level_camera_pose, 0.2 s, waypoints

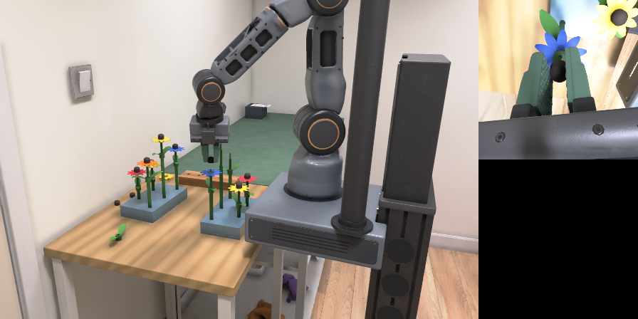R -71 324 1017, 1 98 21, 100 0 -5, 16. Base. Camera 544, 0 31 95, 100 -1 0
R482581504501598521600500495016 B500500500

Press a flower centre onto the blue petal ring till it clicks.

R482581504501598520600500495000
